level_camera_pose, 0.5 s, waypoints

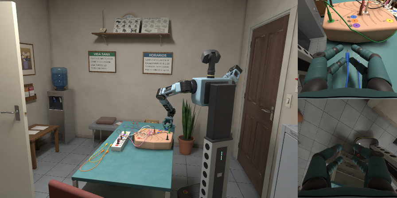R 721 503 2071, 10 100 2, 36 -2 -93, 24, tips 18 -20 131, 19 20 131, -19 20 131, -19 -20 131. L 187 621 1773, -30 51 -81, -94 1 35, 17, tips 19 17 131, 19 -17 131, -19 -10 130, -19 12 131. Base. Camera 693, 0 19 98, 100 -2 0
R680626768510600502536498407024t500500500i500500500m500500500r500500500 L547655693470551419406501535017t500500500i500500500m500500500r500500500 B500500500

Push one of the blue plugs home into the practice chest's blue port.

R680626768510599502536498407023 L539630681485586451407504537017m500512494r500485493
